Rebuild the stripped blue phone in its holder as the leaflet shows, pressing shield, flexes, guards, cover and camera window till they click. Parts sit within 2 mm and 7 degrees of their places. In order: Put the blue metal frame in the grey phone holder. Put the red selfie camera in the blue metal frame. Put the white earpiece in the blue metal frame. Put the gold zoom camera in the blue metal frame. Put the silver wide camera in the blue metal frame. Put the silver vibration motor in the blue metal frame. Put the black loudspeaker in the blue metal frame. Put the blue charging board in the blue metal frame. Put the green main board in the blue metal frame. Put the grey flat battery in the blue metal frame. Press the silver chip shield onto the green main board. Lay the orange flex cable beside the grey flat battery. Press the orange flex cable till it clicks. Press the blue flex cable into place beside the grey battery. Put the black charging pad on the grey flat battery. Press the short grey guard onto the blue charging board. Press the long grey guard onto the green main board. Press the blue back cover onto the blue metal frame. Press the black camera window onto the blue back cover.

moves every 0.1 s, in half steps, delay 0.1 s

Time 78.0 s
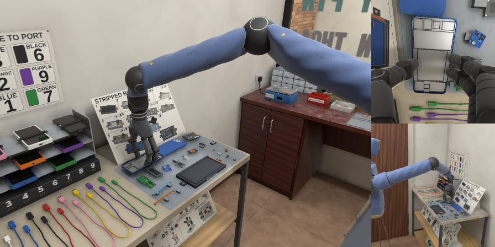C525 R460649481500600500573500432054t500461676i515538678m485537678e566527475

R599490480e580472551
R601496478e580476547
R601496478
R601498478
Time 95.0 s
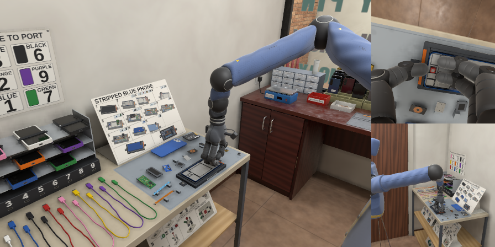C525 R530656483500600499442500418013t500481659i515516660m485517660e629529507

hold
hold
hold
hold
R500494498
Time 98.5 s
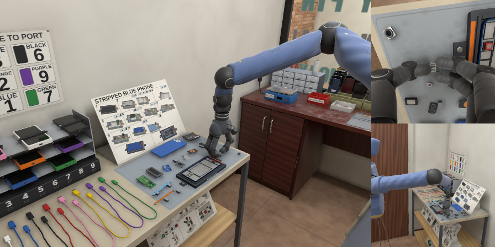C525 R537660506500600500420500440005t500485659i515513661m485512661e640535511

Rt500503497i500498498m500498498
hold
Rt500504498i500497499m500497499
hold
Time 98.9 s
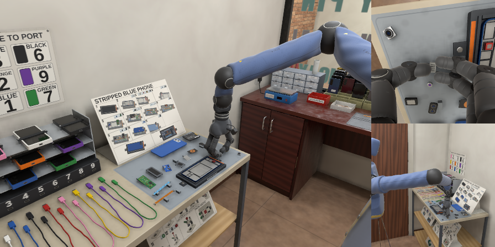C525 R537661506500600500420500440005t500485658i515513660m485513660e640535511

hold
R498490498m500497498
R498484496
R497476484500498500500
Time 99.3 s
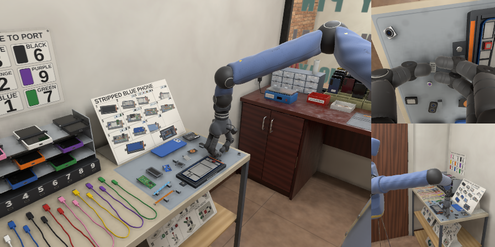C525 R537659506500600500420500440005t500485659i515513660m485513661e640534510

R495470468500494500500
R490470444500488500500e484480491
R485474421500484500500
R482486411500482500500
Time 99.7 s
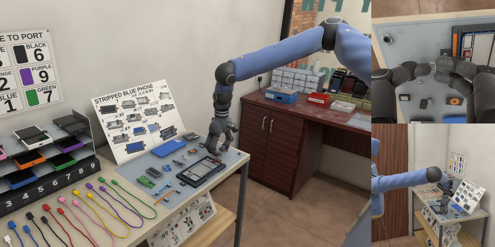C525 R535654495499600500425499434005t500485659i515513660m485513660e637530509

R483498415500482498500
R489504435498486498500
R492502462498492500500
R497502482
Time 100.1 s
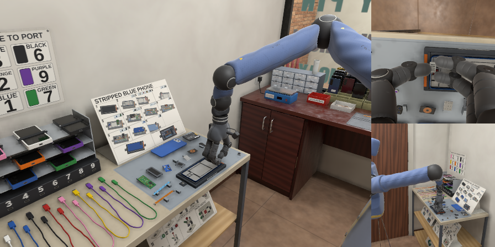C525 R533654481500600500432500427005t500485659i515513660m485513660e631530508

R500500492
hold
hold
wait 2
R498502498498498500500
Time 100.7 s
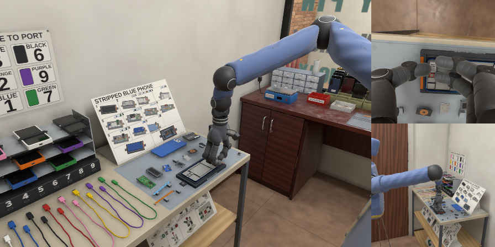C525 R533655481500600499432499427005t500485659i515513660m485513660e631530508

R498506500498498498500e492502500
R500508500
R498504496
R500502496
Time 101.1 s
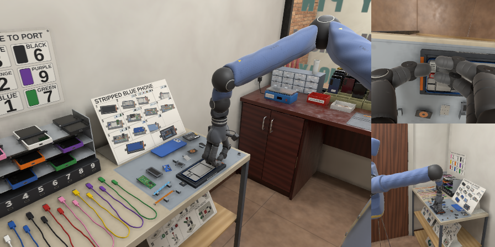C525 R533656481501600498433499426005t500485659i515513660m485513660e630530508

hold
hold
Rt500502499m500498499
Rt500501500i500499500m500499500
Rt500499500i500501500m500501500
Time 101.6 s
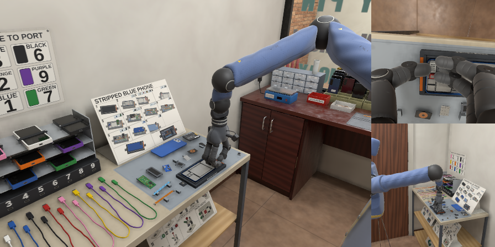C525 R533656481501600498433499426005t500485659i515513660m485513660e630530508

Rt500498500i500502500m500502500
Rt500496500i500504500m500504500
hold
hold
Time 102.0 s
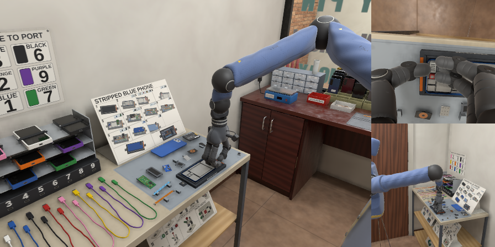C525 R533657481501600498433499426009t500484658i515514660m485515661e630530508

Rt500497501i500503501
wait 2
Ri500502501
R500498496i500502501
R500496496
R500492498t500499501
R500490498t500499501
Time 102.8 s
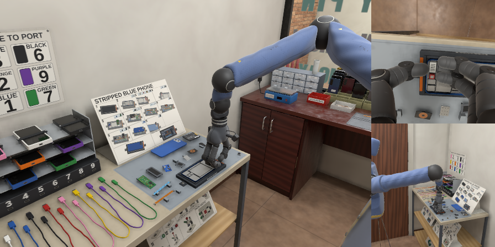C525 R533656481501600498433499426014t500481659i515518661m485517661e630530508

Rt500501500i500499500
hold
R498496498
hold
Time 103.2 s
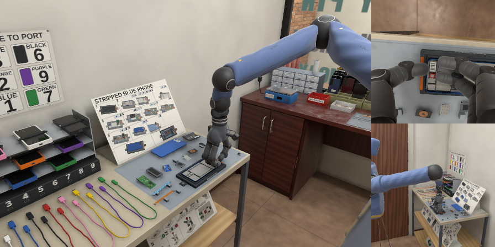C525 R533655481501600498433499426013t500481659i515517661m485517661e630530508

hold
hold
R500494496i500501499m500501499
R502488498
R506484510500504500500
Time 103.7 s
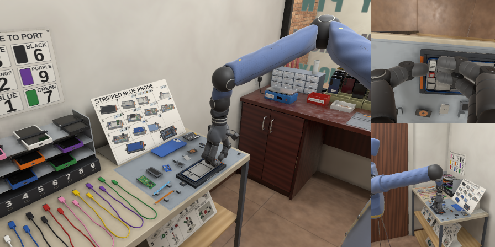C525 R533654481501600498433499426014t500481659i515517660m485517660e631529508

R511486526500506500500
R518490549502512500500
R527494569502518500500e542506508
R533498585502522500500e548506508
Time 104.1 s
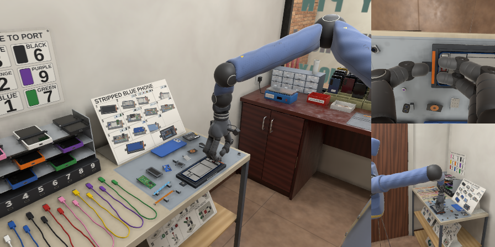C525 R536653491501600499426500432014t500481659i515518660m485517660e637529509

R534498589502522500500
R535502585502522500500
R531504577502520500500
R522508555502514500500
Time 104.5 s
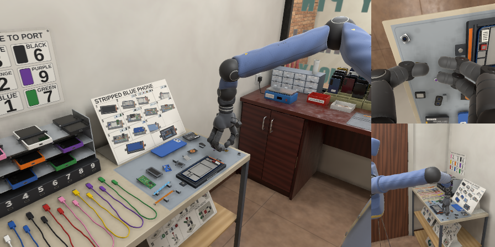C525 R543653510500600499417499445014t500481659i515518660m485517660e647532510

R513510533502508500500
R505510514
R502506502502502500500e498502500
hold
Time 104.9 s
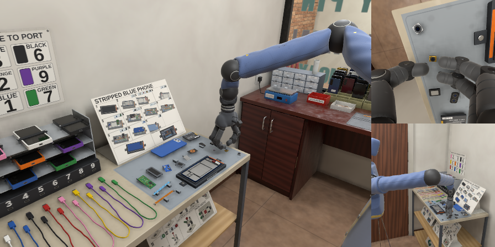C525 R545656515500600499414500448014t500481659i515518660m485517660e648534511

hold
hold
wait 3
R498498496
hold
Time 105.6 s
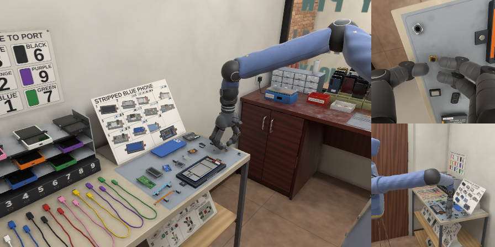C525 R545656515500600500414500448014t500481659i515518660m485517660e648533511

hold
R498496498
hold
hold
R500504498500498500500
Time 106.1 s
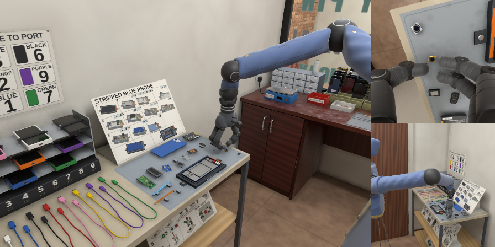C525 R545656515500600500414500448014t500481659i515518660m485517660e648533511

R500510498
R500514496502498500500
R500510496
R500506498
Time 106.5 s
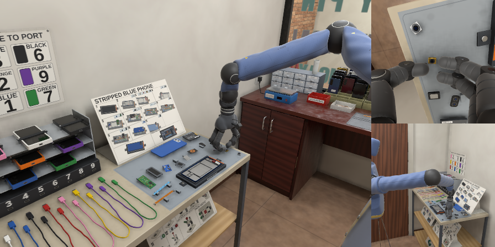C525 R545659515500600500415500447014t500481659i515518660m485517660e647535511

R500504498
hold
R500500496
hold
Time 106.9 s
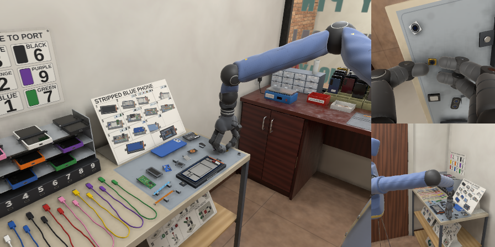C525 R545660515500600500415500447014t500481659i515518660m485517660e647535511

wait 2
Rt500505499i500496500m500495500
hold
Rt500505500i500496501
Rt500500501i500499500m500495500
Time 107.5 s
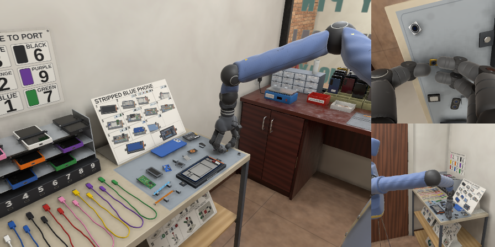C525 R545660515500600500415500447007t500485659i515515660m485513660e647536511

Rt500498500i500500499m500495500
Ri500500499m500495500
Rt500501499i500499500m500501500
Rt500504498i500497499m500500499
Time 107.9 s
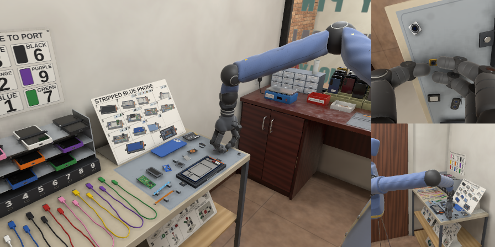C525 R545660515500600500415500447005t500485658i515515660m485510660e647536511

Rt500504500i500497500m500498500
Rt500501500i500499500m500499500
Rt500502499i500498499m500499500
R500498498t500502498i500497498m500499499
Rt500503498i500496498m500498499
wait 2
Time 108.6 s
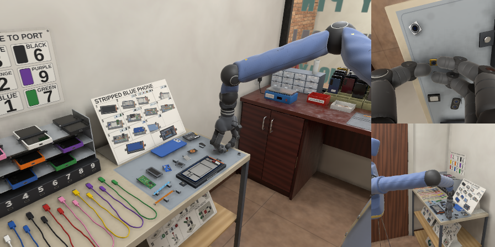C525 R545660515500600500415500447003t500485659i515515660m485507659e647536511

R500492498
R498484496
R492474488500498500500
R483470477500496500500
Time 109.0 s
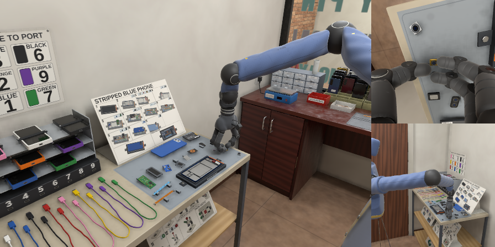C525 R544658514500600500415500447003t500485659i515515660m485506659e647534511

R468470459500494500500
R454474442500492500500e454484492
R447482432500490500500e442482490
R443490428500490500500
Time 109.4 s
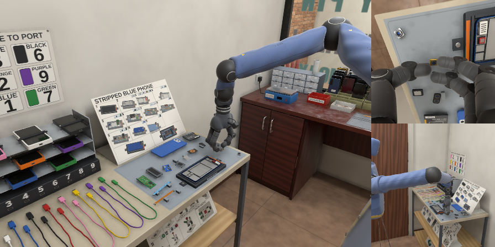C525 R536653503500600500418500442003t500485659i515515660m485506659e639530509

R447500430500488500500
R452504438500490500500
R466502455500494500500
R479500469498496500500
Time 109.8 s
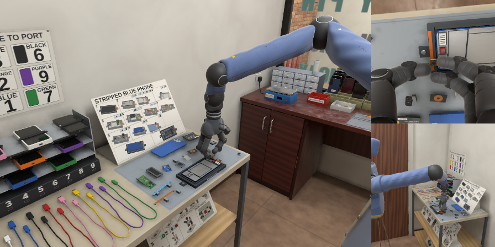C525 R526654491500600501423500437003t500485659i515515661m485506659e627530507

R491500484
hold
R500498498500500502500
hold
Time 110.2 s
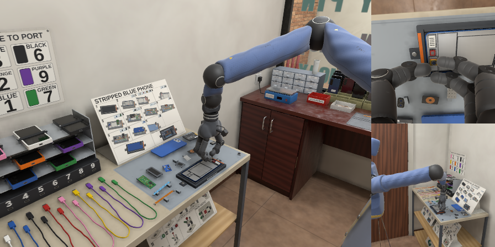C525 R524654489500600500423499436003t500485659i515515661m485506659e626531507

hold
R500502498500504500500
R502506498498508500500
R502508498
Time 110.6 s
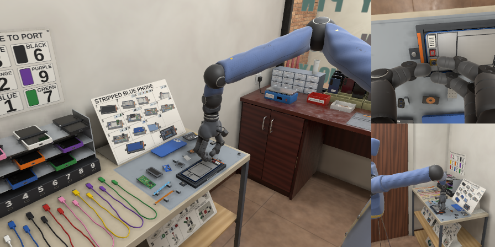C525 R525655489499600499421499438003t500485659i515515661m485506659e627532508

R500504498500502500500
R500502498e492500498
hold
hold
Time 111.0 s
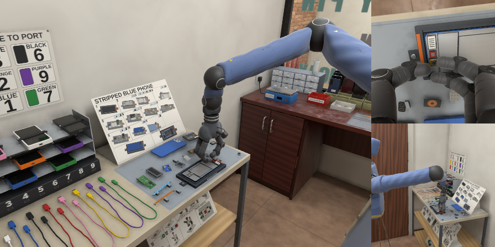C525 R525656489500600499421499439003t500485659i515515661m485506659e626532507

hold
Rt500502499i500496498
Rt500501500i500499500
Rt500499500i500501500m500501500
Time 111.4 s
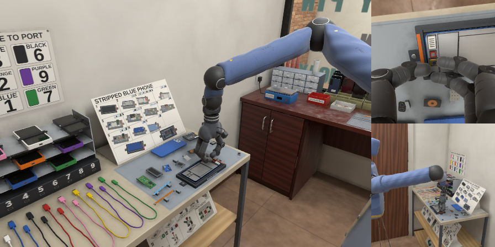C525 R525656489500600499421499439003t500485659i515515661m485506659e626532508

Rt500498500i500502500m500503500
Rt500496500i500504500m500504500
Ri500502500m500509501
Ri500500499
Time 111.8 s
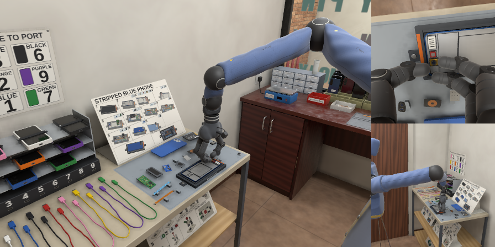C525 R525656489500600499421499439010t500482659i515518661m485511659e626532508

Rm500506501
hold
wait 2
R500494498
hold
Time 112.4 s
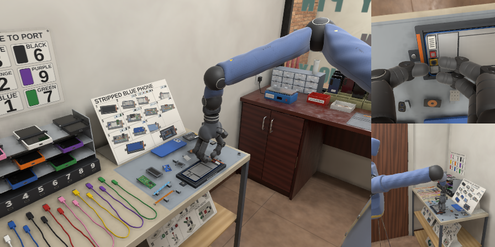C525 R525656489500600499421499439013t500482659i515517660m485516660e626532508

R498492496
R498490496
hold
hold
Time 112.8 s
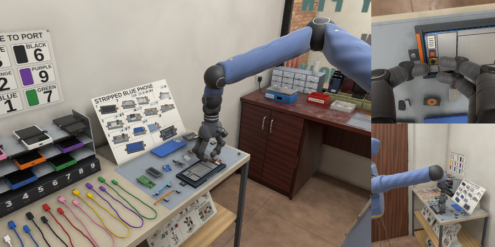C525 R525655489499600499421499439013t500482659i515517660m485516660e626531507

hold
hold
R500492498m500501500
R502488498
R510488502500496500500
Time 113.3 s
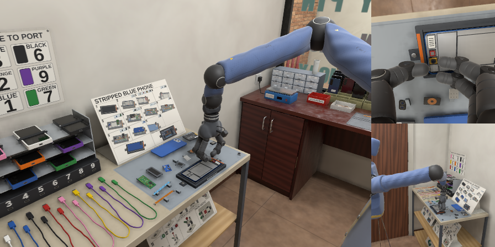C525 R525654489499600499421499439013t500481659i515517660m485517660e627531507

R524488509500490500500
R543492522502478500500
R561496532502470498500e556492506
R569500537500468498500e562494506
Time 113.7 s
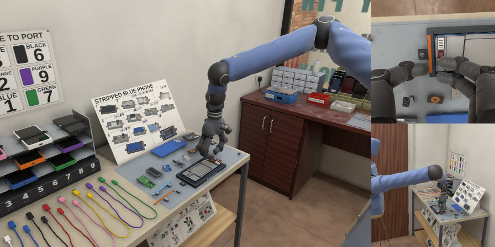C525 R531653493499600499428499430014t500481659i515517660m485517660e635529508

R567502535500468500500e562500506
R549508524502476500500
R529510515502484498500
R512510504
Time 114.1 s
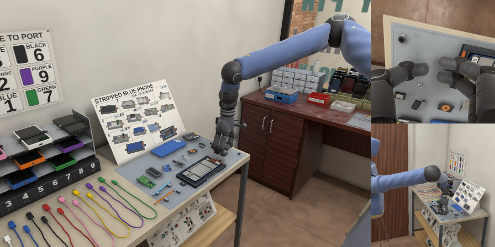C525 R544654500500600500444500417014t500481659i515517660m485517660e645529509

R502506500
R500502498500500500500
hold
hold
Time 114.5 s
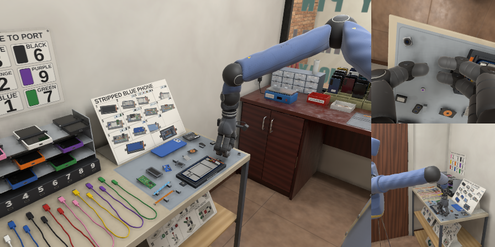C525 R545656500500600500446500416014t500481659i515517660m485517660e646530510

hold
R498492498
R500486498
R504482498500496500500
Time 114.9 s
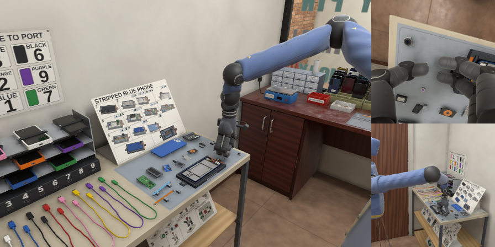C525 R545655501500600500446500416014t500481659i515517660m485517660e646529509

R510482500500488500500
R520486505500478500500
R528492507500470500500
R534496509500466500500e534496499
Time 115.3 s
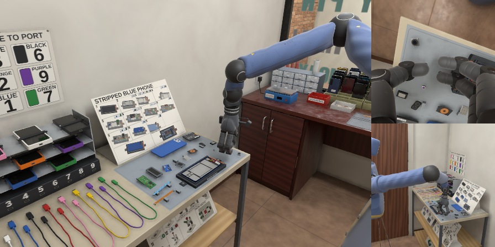C525 R548653502500600499459500409014t500481659i515517660m485517660e651528509

R536498509500462500500e532494497
R534500509500464500500e530498499
R532504509500468500500e528504501
R524508507500476500500
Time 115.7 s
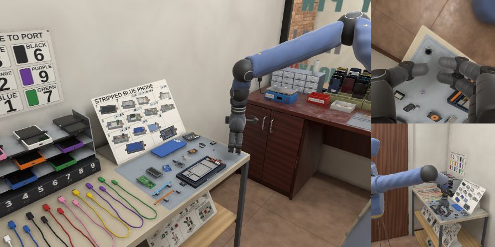C525 R556653504500600499484499401014t500481659i515517660m485517660e657527509

R514510503500486500500
R506510500500494498500
R502506498
R500502496
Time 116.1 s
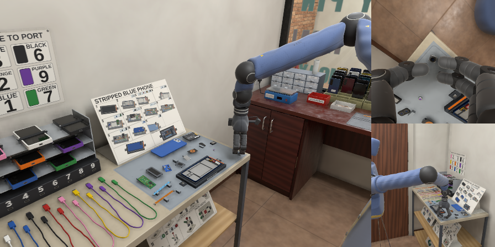C525 R558656505501600499490499400014t500481659i515517660m485517660e658528509

hold
hold
hold
R500498498500510500500
R500498500500520500500
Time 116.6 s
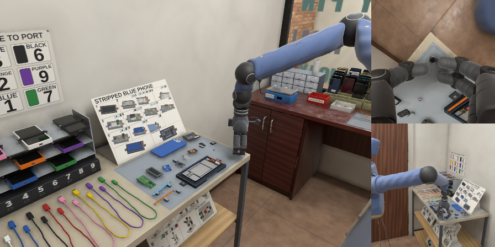C525 R558656505501600499489499401014t500481659i515517660m485517660e658528509

R500498500502526500500
R500498498502528500500
R500502498500526500500
R500508500500524500500e498508502
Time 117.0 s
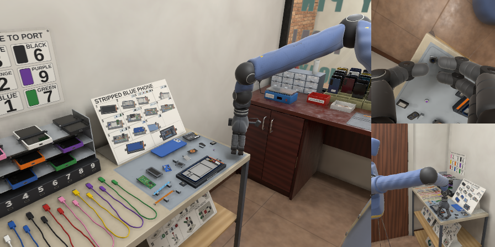C525 R558656506500600499471500404014t500481659i515517660m485517660e659530510

R498512500500516500500e494506502
R498510498e498512504
R500506496
R502504498
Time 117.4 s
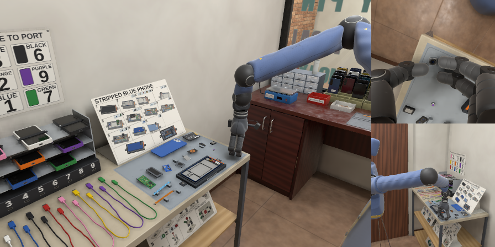C525 R558659506500600499462499408014t500481659i515517660m485517660e658531510

R500502498
hold
hold
hold
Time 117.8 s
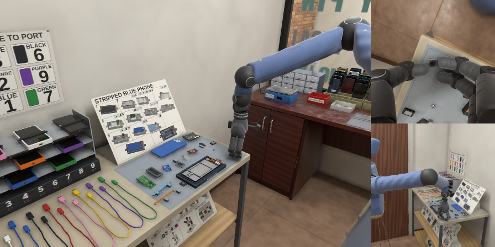C525 R558660506500600499462499408014t500481659i515517660m485517660e658532510

Rt500505500i500495500m500495500
hold
Rt500505500i500495500m500495500
Rt500499500i500499500m500495500
Ri500500499m500495500
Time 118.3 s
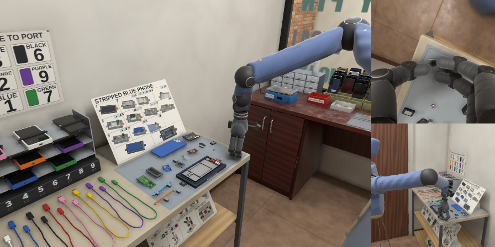C525 R558660506500600499462499408006t500485659i515515661m485512660e658532510

Rm500495500
Rt500502499i500498499m500500499
Rt500504498i500496499m500500499
Rt500504500i500497500m500498500
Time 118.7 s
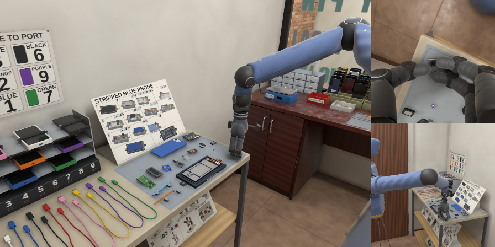C525 R558660506500600499462499408005t500484659i515514660m485509659e658532510

Rt500502499i500499499m500498500
Rt500503498i500497498m500498499
hold
Rt500503498i500495498m500498499
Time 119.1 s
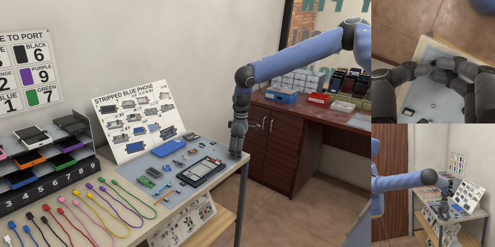C525 R558660506500600499462499408003t500485659i515515661m485507659e658532510

hold
hold
R500492496
R498484496
